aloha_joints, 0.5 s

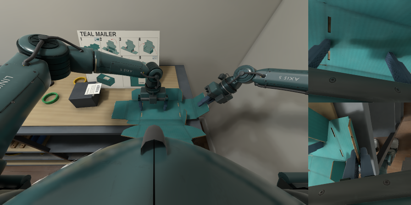R joints 94 60 -118 99 -61 50 22, 444 -231 58, 1 50 -87, -1 -87 -50, 6. L joints 90 8 -115 80 -78 68 68, 446 5 25, -11 0 -99, 1 -100 0, 109. Torso joints 457. Base. Head 0 52. Camera 102 0 508, 62 0 -79, 0 -100 0
[1.575, 0.141, -2.013, 1.389, -1.367, 1.181, 1.187, 0.99, 1.634, 1.052, -2.057, 1.723, -1.069, 0.866, 0.383, 0.05, 0.457, 0.000, 0.000, 0.000, 0.000, 0.906]

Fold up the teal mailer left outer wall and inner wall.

[1.557, 0.124, -2.025, 1.361, -1.370, 1.183, 1.183, 1.00, 1.772, 0.973, -2.074, 1.807, -1.175, 0.946, 0.638, 0.07, 0.456, 0.000, 0.000, 0.000, 0.000, 0.906]
